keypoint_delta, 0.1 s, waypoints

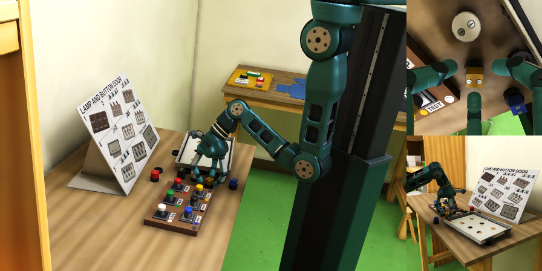R 82 662 1123, 0 100 0, 97 0 24, 46, tips 0 -31 152, 28 16 152, -27 15 153. Base. Camera 696, 4 42 91, 100 -9 0

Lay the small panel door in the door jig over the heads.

R492461512461481476432505513t500500500i499500500m499501500 B500500500
